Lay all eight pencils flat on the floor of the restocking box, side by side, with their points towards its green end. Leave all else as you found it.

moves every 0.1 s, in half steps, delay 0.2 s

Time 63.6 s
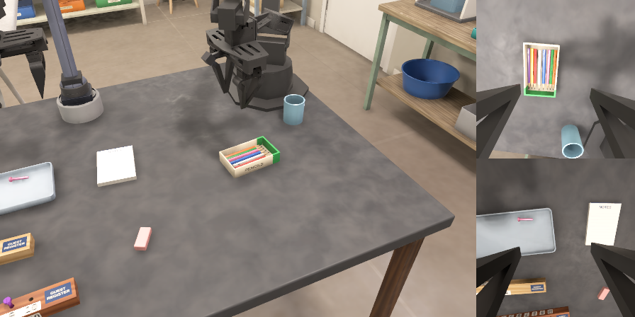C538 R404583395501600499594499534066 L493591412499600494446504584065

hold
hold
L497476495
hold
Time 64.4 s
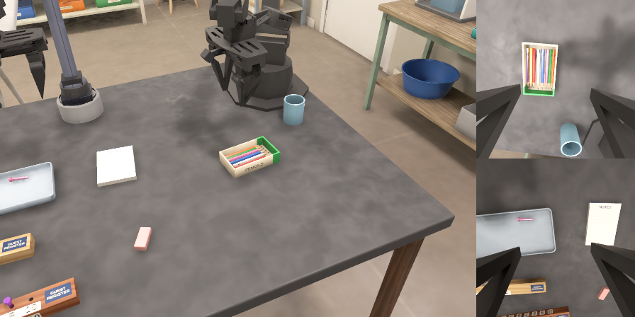C538 R404583395501600499594499534066 L493590412499600494446504584065

hold
hold
hold
hold
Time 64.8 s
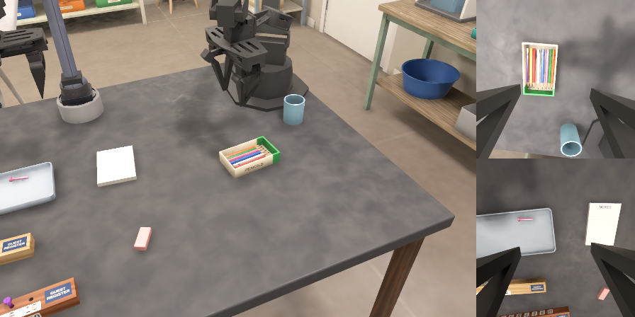C538 R404583395501600499594499534066 L493590412499600494446504584065

done
